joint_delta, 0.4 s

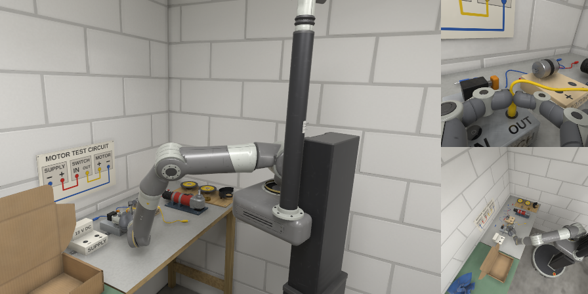R joints -56 85 -23 82 96 -69 102, 750 245 933, 95 -31 -9, -31 -95 1, 0, tips 0 -15 159, 30 116 164, 0 8 160, -30 112 167. Torso joints 918. Base. Camera -461 848 1561, 69 -69 -22, -71 -71 3

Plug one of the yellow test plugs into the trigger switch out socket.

R490496502512507494507515t500495499i500509493m500510500r500513489 B500500500
